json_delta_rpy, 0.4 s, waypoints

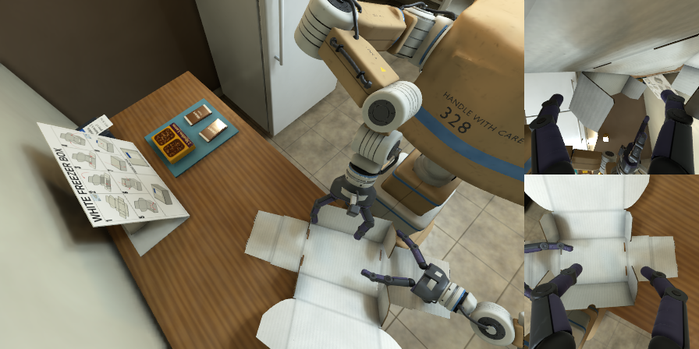R 467 -94 987, 44 19 -88, 42 -91 1, 89, tips 0 -53 146, 0 53 147. L 391 36 870, 3 -92 -38, 99 -2 11, 126, tips 0 81 142, 0 -81 142. Base. Camera 667 -76 1574, -25 -38 -89, -73 67 -8

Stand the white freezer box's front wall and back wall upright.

{"right": {"position": {"x": 23.3, "y": 40.2, "z": -79.2}, "rotation": {"roll": -0.5, "pitch": 2.5, "yaw": 4.1}, "grip": 0.71, "thumb": {"thumb_x": 0.0, "thumb_y": -0.2, "thumb_z": 0.0}, "index": {"index_x": 0.0, "index_y": 0.3, "index_z": 0.0}}, "left": {"position": {"x": -4.5, "y": 5.9, "z": 16.4}, "index": {"index_x": 0.0, "index_y": -0.3, "index_z": -0.1}}}
